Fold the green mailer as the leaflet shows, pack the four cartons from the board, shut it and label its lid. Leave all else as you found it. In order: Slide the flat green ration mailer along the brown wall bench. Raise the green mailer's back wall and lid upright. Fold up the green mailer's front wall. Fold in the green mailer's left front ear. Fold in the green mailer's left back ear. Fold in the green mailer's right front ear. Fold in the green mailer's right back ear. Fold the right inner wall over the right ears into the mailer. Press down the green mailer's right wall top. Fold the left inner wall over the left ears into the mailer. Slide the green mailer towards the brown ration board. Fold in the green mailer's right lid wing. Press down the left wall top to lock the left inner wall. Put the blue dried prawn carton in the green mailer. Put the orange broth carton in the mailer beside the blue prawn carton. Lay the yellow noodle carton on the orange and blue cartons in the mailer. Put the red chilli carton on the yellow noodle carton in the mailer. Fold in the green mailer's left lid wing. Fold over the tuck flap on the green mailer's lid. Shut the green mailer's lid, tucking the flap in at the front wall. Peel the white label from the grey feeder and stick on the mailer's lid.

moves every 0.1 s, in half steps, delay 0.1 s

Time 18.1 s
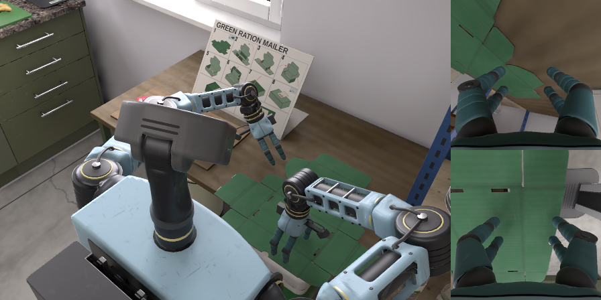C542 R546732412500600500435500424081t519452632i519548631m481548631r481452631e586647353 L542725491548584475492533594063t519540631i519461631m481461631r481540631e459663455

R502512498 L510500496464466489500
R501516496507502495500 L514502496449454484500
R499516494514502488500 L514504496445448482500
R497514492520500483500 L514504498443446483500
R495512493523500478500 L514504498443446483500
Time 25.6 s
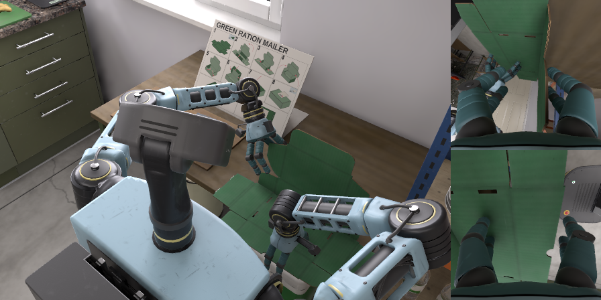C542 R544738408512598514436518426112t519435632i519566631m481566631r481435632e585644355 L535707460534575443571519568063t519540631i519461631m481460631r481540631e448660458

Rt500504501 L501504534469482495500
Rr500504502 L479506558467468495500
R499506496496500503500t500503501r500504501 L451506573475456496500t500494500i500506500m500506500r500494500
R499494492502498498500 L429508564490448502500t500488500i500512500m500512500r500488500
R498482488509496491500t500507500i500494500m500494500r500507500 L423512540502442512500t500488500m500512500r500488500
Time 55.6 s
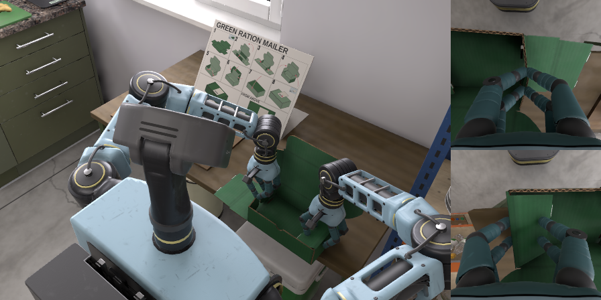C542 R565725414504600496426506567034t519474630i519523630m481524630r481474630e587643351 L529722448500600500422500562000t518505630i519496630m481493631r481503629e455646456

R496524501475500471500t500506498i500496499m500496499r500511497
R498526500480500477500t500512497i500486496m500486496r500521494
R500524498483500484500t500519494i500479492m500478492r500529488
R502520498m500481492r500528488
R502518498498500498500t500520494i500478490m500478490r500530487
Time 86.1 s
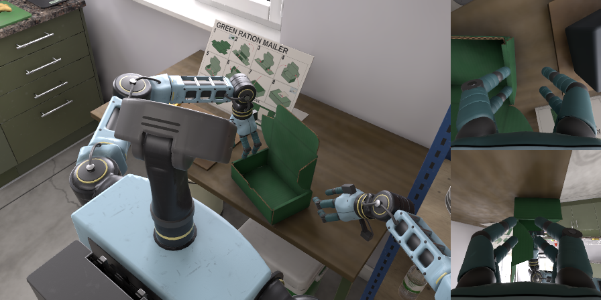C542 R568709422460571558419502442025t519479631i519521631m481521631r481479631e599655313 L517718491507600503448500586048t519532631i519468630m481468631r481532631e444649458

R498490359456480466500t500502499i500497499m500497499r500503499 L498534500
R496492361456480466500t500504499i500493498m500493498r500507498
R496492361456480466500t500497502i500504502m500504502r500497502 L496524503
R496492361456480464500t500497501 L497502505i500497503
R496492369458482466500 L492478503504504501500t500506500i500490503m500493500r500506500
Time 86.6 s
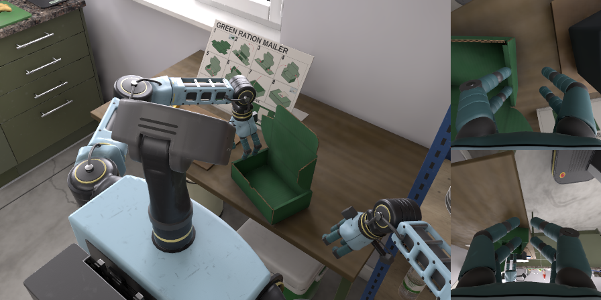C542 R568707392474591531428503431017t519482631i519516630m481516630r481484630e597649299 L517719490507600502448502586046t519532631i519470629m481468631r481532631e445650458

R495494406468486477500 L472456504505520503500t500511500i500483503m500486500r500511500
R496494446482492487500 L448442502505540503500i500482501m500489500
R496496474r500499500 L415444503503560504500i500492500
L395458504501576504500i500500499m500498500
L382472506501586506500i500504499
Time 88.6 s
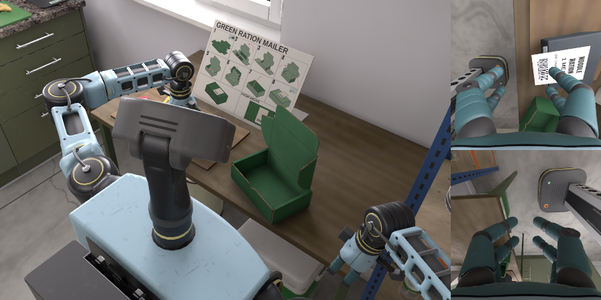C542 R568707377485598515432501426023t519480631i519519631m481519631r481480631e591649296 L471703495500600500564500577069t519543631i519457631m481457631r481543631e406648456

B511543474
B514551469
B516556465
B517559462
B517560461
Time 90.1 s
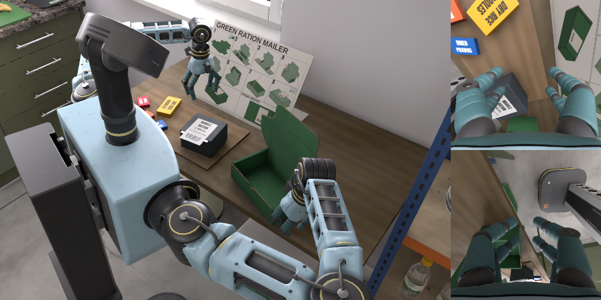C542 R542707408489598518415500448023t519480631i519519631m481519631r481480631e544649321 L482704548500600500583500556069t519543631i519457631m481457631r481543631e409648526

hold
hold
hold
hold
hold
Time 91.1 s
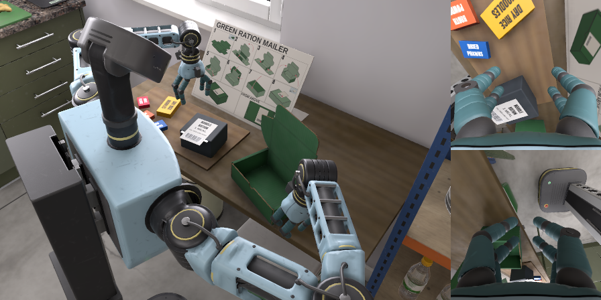C542 R542707408489598518415500448023t519480631i519519631m481519631r481480631e544650321 L469708544500600501583499555080t519548631i519452631m481452631r481548631e392654520

L363538451498504502500
L382554458
L406566466e427526437
L440556477
hold
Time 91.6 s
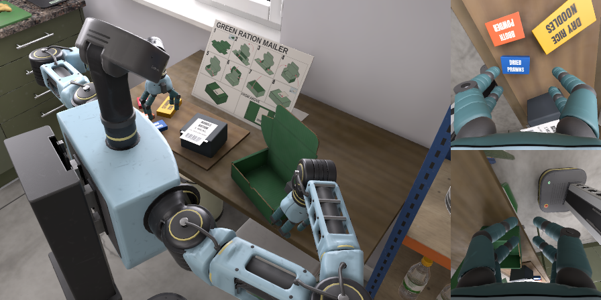C542 R542707408489598518415500448023t519480631i519519631m481519631r481480631e544650321 L445718535500600500584500554080t519549631i519452631m481452631r481548631e373660506

hold
L497502496500500500500
hold
hold
L495524497
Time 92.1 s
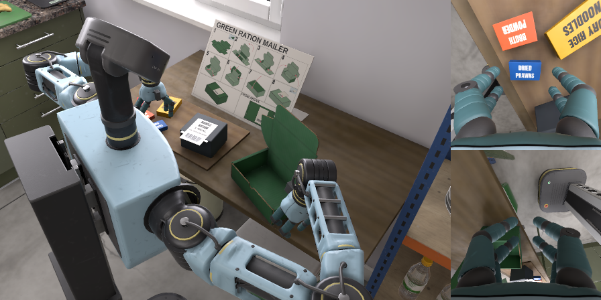C542 R542707408489598518415500448023t519480631i519519631m481519631r481480631e544650321 L443721534500600500585500553080t519549631i519452631m481452631r481548631e372661505

L495546497500502500500
L495560497
L495556497
L497538496
hold
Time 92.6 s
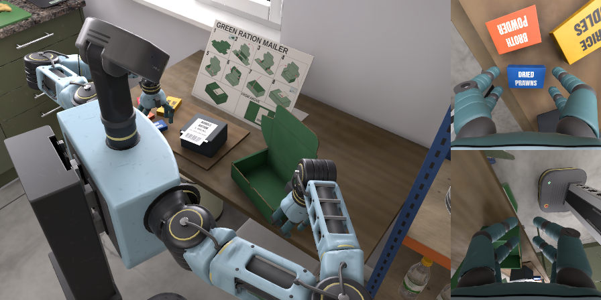C542 R542707408490598518415500448023t519480631i519519631m481519631r481480631e544650321 L442730534500600500585501553080t519549631i519452631m481452631r481548631e372660506

hold
Lt500494500i500506500m500507500r500493500
Lt500488500i500512500m500512500r500488500
Lt500493500i500506500m500506500r500494500
Lt500496500i500507500m500507500r500493500
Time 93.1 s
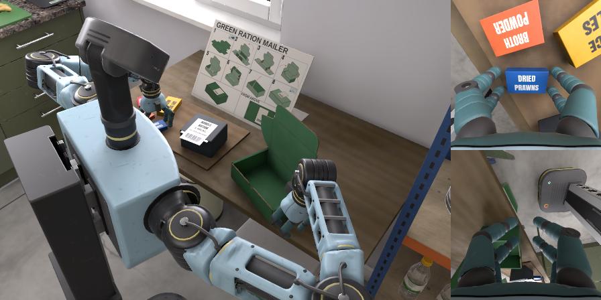C542 R542707408490598518415500448023t519480631i519519631m481519631r481480631e544650321 L442732534500600500585500553067t519541631i519458631m481459631r481541631e373660506

Lt500493499i500512499m500512499r500488499
Lt500489499i500517498m500518498r500482498
Lm500516498
hold
hold
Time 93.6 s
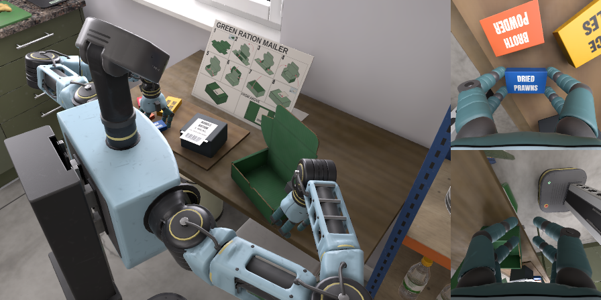C542 R542707408490598518415500448023t519480631i519519631m481519631r481480631e544650321 L442732534500600500585500553060t519538631i519462631m481462631r481538631e373660506

hold
hold
hold
L500494498
L500470498
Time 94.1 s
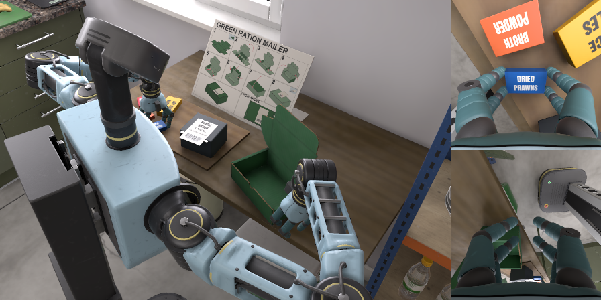C542 R542707408490598518415500448023t519480631i519519631m481519631r481480631e544650321 L442732534500600500585500553060t519538631i519462631m481462631r481538631e373660506

L498446498
L498448498
hold
L498488498500500500500
L500496500
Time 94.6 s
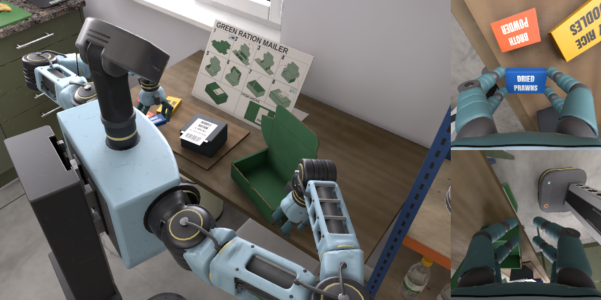C542 R542707408490598518415500448023t519480631i519519631m481519631r481480631e544650321 L442724534500600500585500553060t519538631i519462631m481462631r481538631e371660505

hold
hold
L500452498e500508498
L502408498e498510498
L509382493
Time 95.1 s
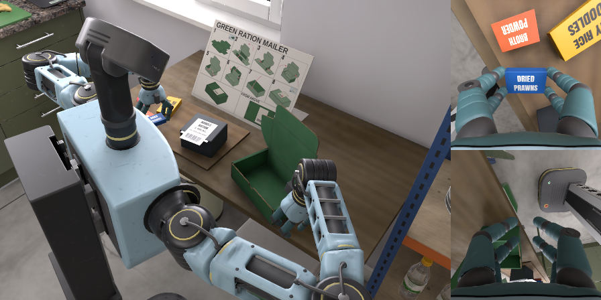C542 R542707408490598518415500448023t519480631i519519631m481519631r481480631e544650321 L442721534500600500585500553060t519538631i519462631m481462631r481538631e371661505

L524390484
L558424469
L590460453
L615488443500502500500
L624502438
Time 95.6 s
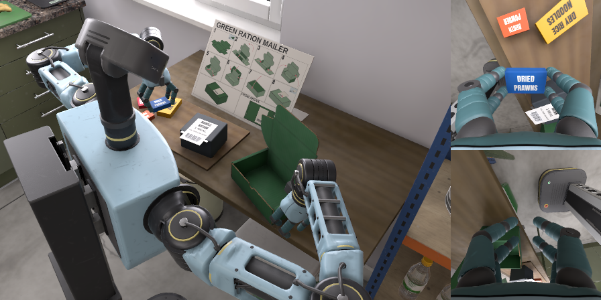C542 R542707408490598518415500448023t519480631i519519631m481519631r481480631e544650321 L452704529500600500585500553060t519538631i519462631m481462631r481538631e380657513

L627508433
L629508433
L631510433e635462546
L631510433500502498500e639464535
L629510433e647466521
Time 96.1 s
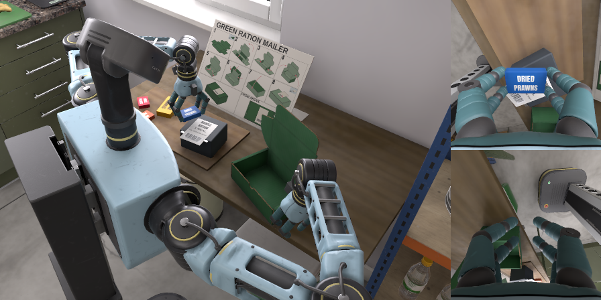C542 R542707408490598518415500448023t519480631i519519631m481519631r481480631e544651321 L479706517499600500585500552060t519538631i519462631m481462631r481538631e406651525

L629508431e647476509
L624508424
L616510415
L604512403
L592514392
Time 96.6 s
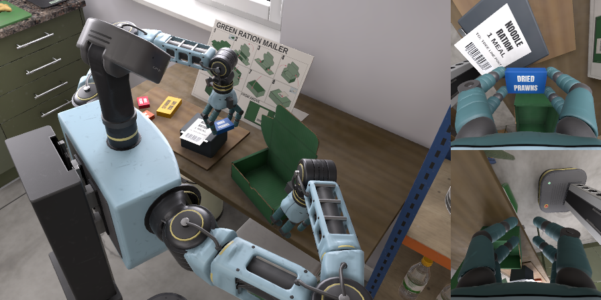C542 R542707408490598518415500448023t519480631i519519631m481519631r481480631e544650321 L505708503499600501586500551060t519538631i519462631m481462631r481538631e435647525

L585514383
L580514378
L580514376e616500439
L580514376
L580514376
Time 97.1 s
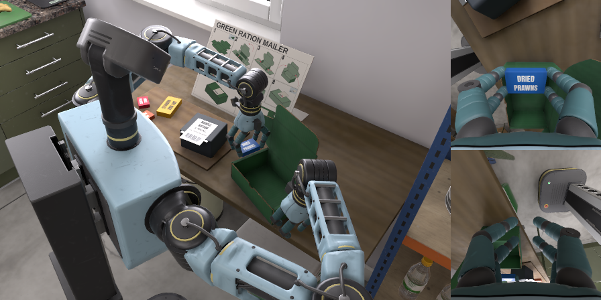C542 R542707408490598518415500448023t519480631i519519631m481519631r481480631e544650321 L523711480499600501586500551060t519538631i519462631m481462631r481538631e459647515

L576518381
L567536396
L554558421
L535584452
L519598477
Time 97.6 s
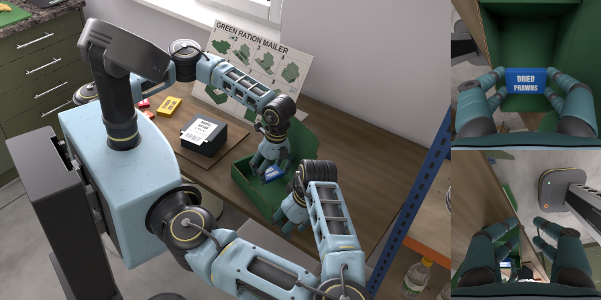C542 R543707407490598518415500448023t519480631i519519631m481519631r481480631e544650321 L538718459499600501586500551060t519538631i519462631m481462631r481538631e476652500

L505590493
L500570498t500494500i500511499m500511499r500489499
L496540501t500498500i500504500m500504500r500496500
L496518501t500501500i500499500m500499500r500501500
Lt500503500i500497500m500497500r500503500
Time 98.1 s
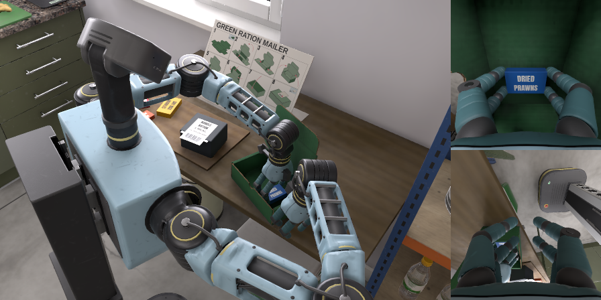C542 R542707408489598518415500448023t519480631i519519631m481519631r481480631e544650321 L539733457500600501586500551061t519539631i519461631m481462631r481539631e478659498

Lt500505500i500495500m500495500r500505500
Lt500506500i500495500m500495500r500505500
L498500500t500504500
Lt500501500i500498500m500498500r500502500
hold
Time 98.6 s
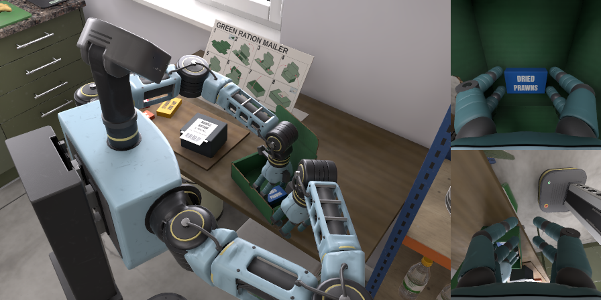C542 R542707407489598518415500448023t519480631i519519631m481519631r481480631e544650321 L539733457500600501586499551073t519545631i519456631m481456631r481544631e477659498

hold
hold
hold
L496498503
hold
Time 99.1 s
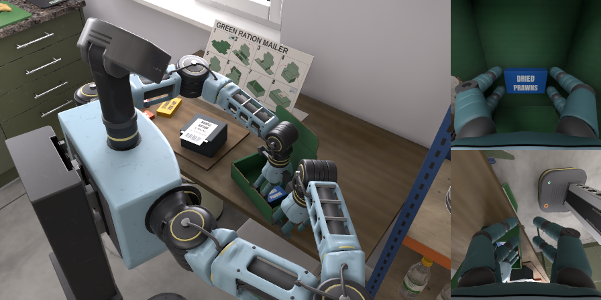C542 R542707407489598518415500448023t519480631i519519631m481519631r481480631e544650321 L539733457500600501586499551073t519544631i519456631m481456631r481544631e477659498

hold
hold
L494454499
L490410502t500495500i500505500m500505500r500495500
L480384511
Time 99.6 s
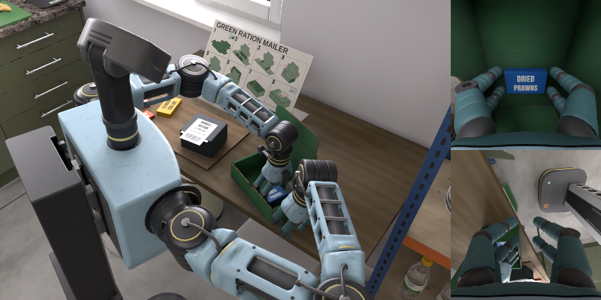C542 R543707407489598518415500448023t519480631i519519631m481519631r481480631e544650321 L539730457500600501586500551072t519544631i519456631m481456631r481544631e477656499

L464392528t500495500i500505500m500505500r500495500
L444422557500494500500t500495500i500505500m500505500r500495500
L430454584498488502500i500505500m500505500r500495500
L422478607498482502500t500498500i500503500m500503500r500497500e409480579
L419492618500480502500t500496500i500506500m500506500r500494500
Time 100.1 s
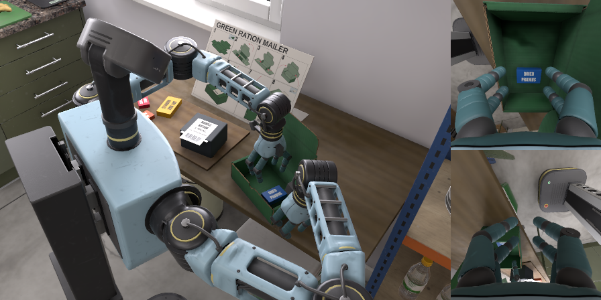C542 R542707407489598518415500448023t519480631i519519631m481519631r481480631e544650321 L530713466501600500584499555058t519537631i519463631m481463631r481537631e465648511

L418496620500478502500t500500501i500501500m500501500r500499500
L418498620500478502500t500501500m500499500
L418498620500476502500t500502500i500498500m500498500r500502500
L415498619500474502500
L411498613500466502500
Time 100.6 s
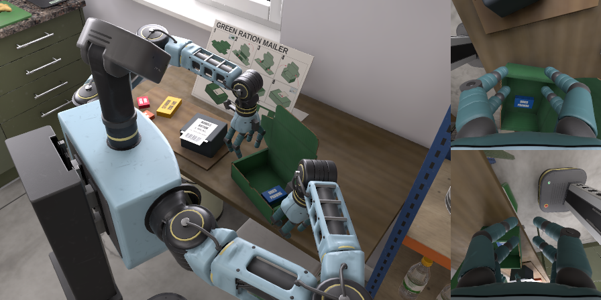C542 R542707408489598518415500448023t519480631i519519631m481519631r481480631e544650321 L514712490501600500574500567056t519537631i519464631m481464631r481536631e442648523

L401498605500458502500
L391496594500446502500
L384496583500436500500
L376494576502428502500
L374496574502426502500
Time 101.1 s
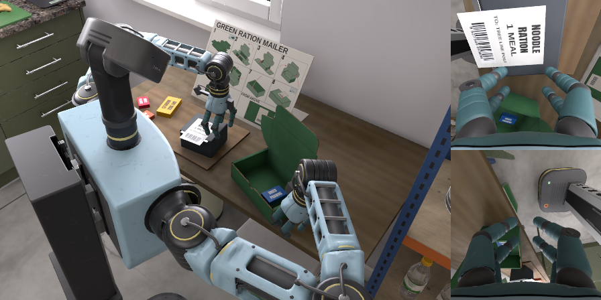C542 R542707408489598518415500448023t519480631i519519631m481519631r481480631e544650321 L493711510501600500547500588057t519537631i519464631m481464631r481536631e415650526

L374496573500424502500
L374496573500424502500
L374494573500424502500
L374494573500424502500
L374494573500424502500e399530439
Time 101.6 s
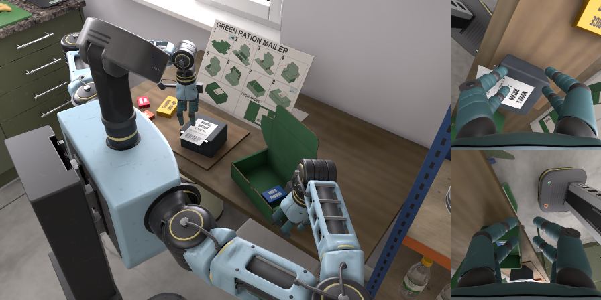C542 R542707408489598518415500448023t519480631i519519631m481519631r481480631e544650321 L468710525501600500497500600057t519537631i519464631m481464631r481536631e388655518

L374494573500424502500
L374494573500424502500
L374496573500424502500
L379504570500428502500e445524444
L390516562500434502500
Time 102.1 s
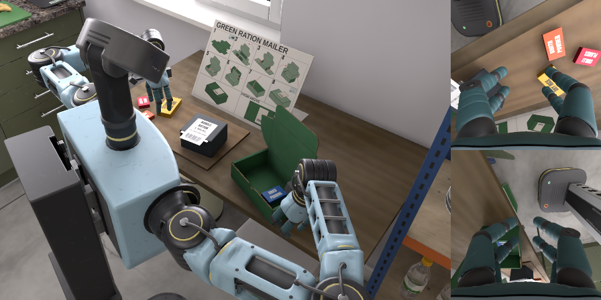C542 R542707408489598518415500448023t519480631i519519631m481519631r481480631e544650321 L442709539501600500447500585057t519537631i519464631m481464631r481536631e372661505

L420550545500452502500
L449580526500470502500
L474572512
L488542504
hold
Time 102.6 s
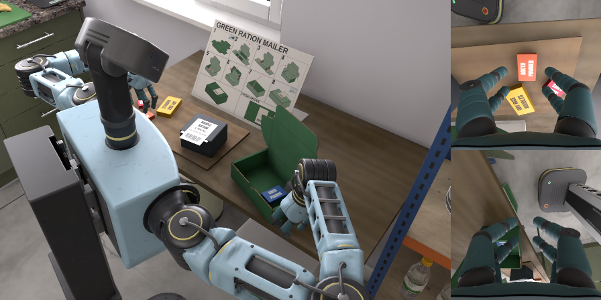C542 R542707408490598518415500448023t519480631i519519631m481519631r481480631e544650321 L429720547500600500426500567057t519537631i519464631m481464631r481536631e368662501

L497504496
hold
hold
L499522496m500499500
L499546494e500506500
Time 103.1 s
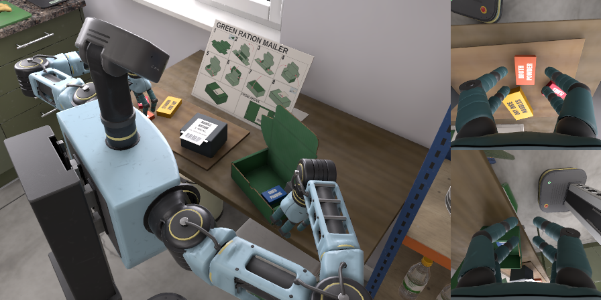C542 R542707408490598518415500448023t519480631i519519631m481519631r481480631e544650321 L429721547500600500426500567057t519537631i519464631m481464631r481536631e368662501

L499558494
L497554496
L497536496
hold
L500506498
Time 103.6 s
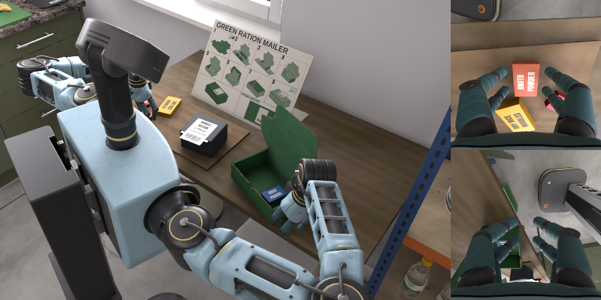C542 R542707408490598518415500448023t519480631i519519631m481519631r481480631e544650321 L429731546500600500426500567057t519537631i519464631m481463631r481536631e369662501

Lt500494500i500506500m500506500r500494500
Lt500488500i500512500m500512500r500488500
Lt500488500m500512500r500488500
Lt500497499i500505499m500505499r500495499
Lt500495499i500510498m500510498r500490498
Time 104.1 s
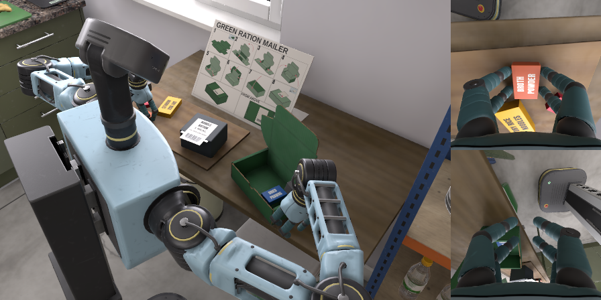C542 R542707408490598518415500448023t519480631i519519631m481519631r481480631e544650321 L429732546500600500426500567039t519527631i519472631m481472631r481528631e369662501

Lt500491497i500516496m500515496r500485496
hold
Li500514497
hold
hold
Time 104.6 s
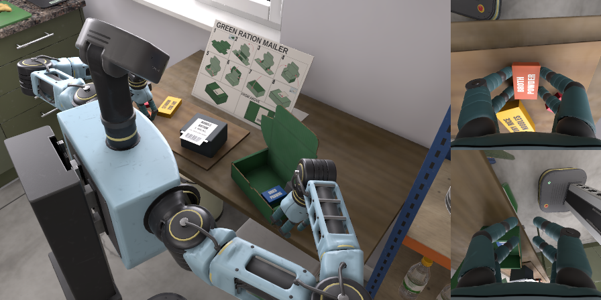C542 R542707408490598518415500448023t519480631i519519631m481519631r481480631e544650321 L429732546500600500426500567036t519526630i519474631m481474631r481526631e369662501

hold
hold
L498494498
L498470498
L500446498
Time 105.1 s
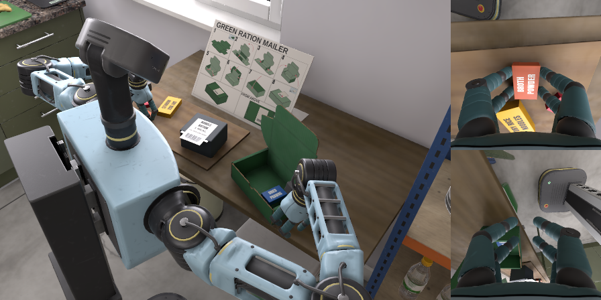C542 R542707408490598518415500448023t519480631i519519631m481519631r481480631e544650321 L429731546500600500426500567036t519526630i519474631m481474631r481526631e368662501

L500448498
hold
hold
hold
hold
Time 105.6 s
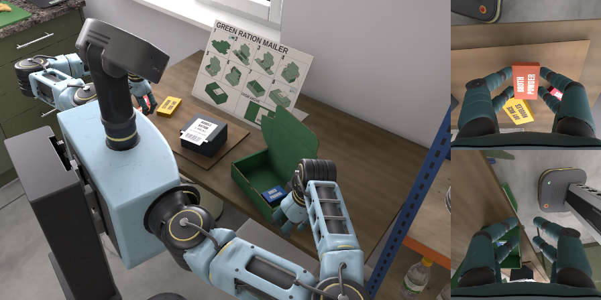C542 R542707408490598518415500448023t519480631i519519631m481519631r481480631e544650321 L429724546500600500426500567036t519526630i519474631m481474631r481526631e368662501

hold
hold
L499498496
L501498496
hold
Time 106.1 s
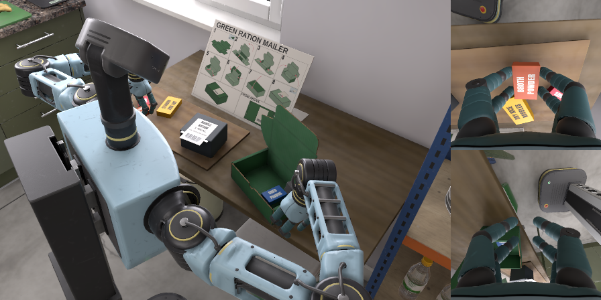C542 R542707408490598518415500448023t519480631i519519631m481519631r481480631e544650321 L429724546500600500426500567036t519526630i519474631m481474631r481526631e368662501

hold
hold
L500452498e500506498
L501406496e500508498
L509380491500506500500
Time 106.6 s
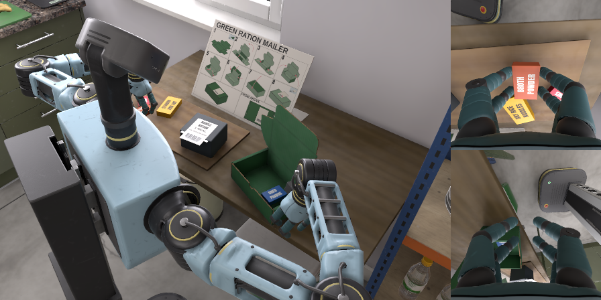C542 R542707408490598518415500448023t519480631i519519631m481519631r481480631e544650321 L429721546500600500426500567036t519526630i519474631m481474631r481526631e368663500

L524388482500518500500
L557422465500540500500
L589458448500562500500
L611486434498580500500
L620500428498588500500
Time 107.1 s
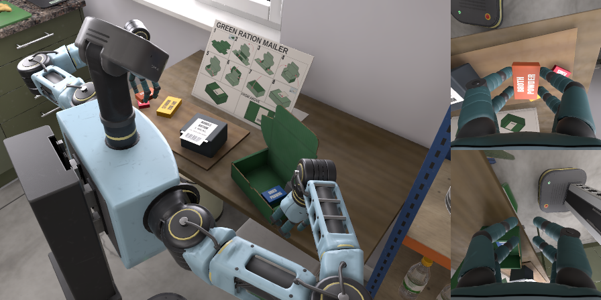C542 R542707408490598518415500448023t519480631i519519631m481519631r481480631e544650321 L439704541500600501444499583036t519526630i519474631m481474631r481526631e373660507

L624506424500590500500
L626508424500590498500
L627508421500592498500
L628508423498592498500
L628508423498592498500
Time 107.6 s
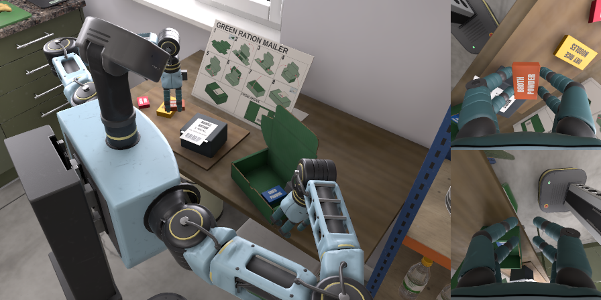C542 R542707408490598518415500448023t519480631i519519631m481519631r481480631e544650321 L465705527499600501504499600036t519526630i519474631m481474631r481526631e392654520

L628508423500592498500e634472540
L628508423500592498500e640472529
L626508424500590498500e642470516
L623508422500584498500
L618508417500576498500
